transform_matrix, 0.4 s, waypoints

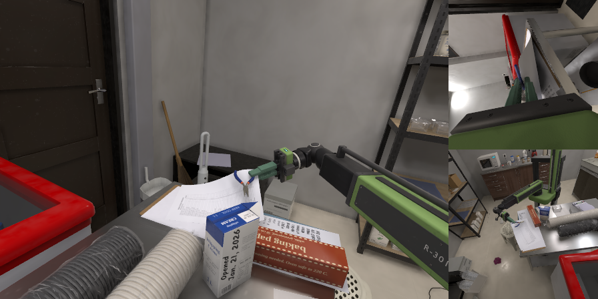R 683 154 903, -5 97 -25, 10 -25 -96, 11. Camera 29 512 1263, 88 -33 -35, -32 -94 8
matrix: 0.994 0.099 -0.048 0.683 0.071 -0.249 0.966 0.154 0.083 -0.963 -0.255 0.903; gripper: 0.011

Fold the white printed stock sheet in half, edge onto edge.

matrix: 0.994 0.098 -0.048 0.682 0.070 -0.235 0.969 0.154 0.083 -0.967 -0.241 0.955; gripper: 0.000
